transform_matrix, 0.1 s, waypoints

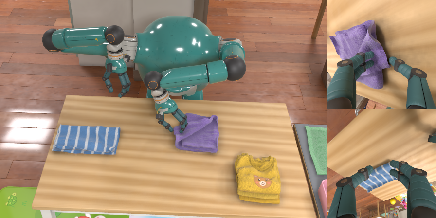R 401 -240 919, 20 0 -98, 49 87 10, 37, tips 0 -28 146, 12 27 147, -12 26 147. L 486 3 807, 16 40 -90, -31 -85 -43, 34, tips 0 26 145, 12 -24 146, -12 -25 147. Base. Camera 1650 -30 1993, -73 -1 -68, -4 100 2
right matrix: -0.848 0.490 0.203 0.401 0.500 0.866 -0.003 -0.240 -0.177 0.099 -0.979 0.919; gripper: 0.037; thumb: 0.000 -0.028 0.146; index: 0.012 0.027 0.147; middle: -0.012 0.026 0.147
left matrix: 0.938 -0.309 0.156 0.486 -0.345 -0.849 0.400 0.003 0.009 -0.429 -0.903 0.807; gripper: 0.034; thumb: 0.000 0.026 0.145; index: 0.012 -0.024 0.146; middle: -0.012 -0.025 0.147
base: 0.000 0.000 0.000

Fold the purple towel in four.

right matrix: -0.849 0.488 0.205 0.402 0.497 0.868 -0.006 -0.240 -0.181 0.096 -0.979 0.919; gripper: 0.038; index: 0.012 0.027 0.146; middle: -0.012 0.027 0.146
left matrix: 0.939 -0.309 0.152 0.488 -0.344 -0.853 0.393 0.008 0.008 -0.422 -0.907 0.806; gripper: 0.021; thumb: 0.000 0.021 0.145; index: 0.012 -0.018 0.146; middle: -0.012 -0.017 0.147
